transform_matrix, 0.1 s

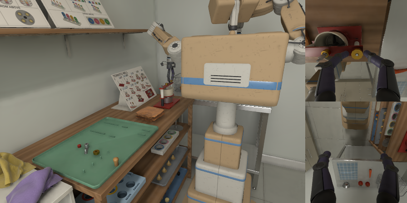R 284 15 329, 0 0 -100, 0 100 0, 126, tips 0 -74 146, 0 74 147. L 384 478 175, -1 1 -100, 100 1 -1, 37, tips 0 27 146, 0 -26 146. Base. Camera -999 -111 518, 83 46 -33, 47 -88 -5
right matrix: -1.000 0.000 -0.002 0.284 0.000 1.000 -0.001 0.015 0.002 -0.001 -1.000 0.329; gripper: 0.126; thumb: 0.000 -0.074 0.146; index: 0.000 0.074 0.147
left matrix: -0.012 1.000 -0.008 0.384 1.000 0.013 0.011 0.478 0.011 -0.008 -1.000 0.175; gripper: 0.037; thumb: 0.000 0.027 0.146; index: 0.000 -0.026 0.146
base: 0.000 0.000 0.000

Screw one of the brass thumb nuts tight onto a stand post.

left matrix: -0.502 0.865 -0.014 0.385 0.865 0.502 0.005 0.479 0.011 -0.009 -1.000 0.174
